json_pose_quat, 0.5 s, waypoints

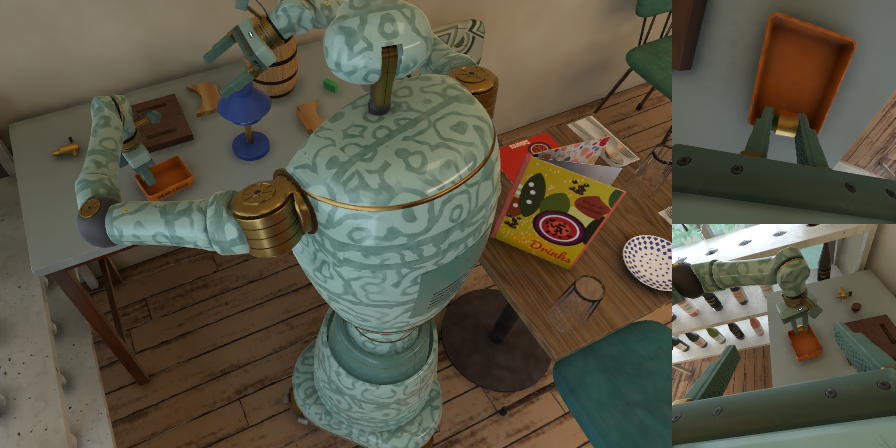R 478 96 1130, 22 85 -49, 97 -25 2, 110. L 564 293 868, -1 -9 -100, -100 1 1, 25. Base. Camera -384 491 1850, 45 -38 -81, -63 -78 2
{"right": {"position": [0.478, 0.096, 1.130], "rotation": [0.306, -0.678, -0.532, -0.404], "gripper": 0.110}, "left": {"position": [0.564, 0.293, 0.868], "rotation": [0.035, 0.704, -0.708, 0.031], "gripper": 0.025}, "base": [0.000, 0.000, 0.000]}

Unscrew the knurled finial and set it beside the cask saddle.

{"right": {"rotation": [0.306, -0.678, -0.532, -0.405]}, "left": {"position": [0.546, 0.258, 0.888], "rotation": [0.021, 0.870, -0.492, 0.024], "gripper": 0.000}}
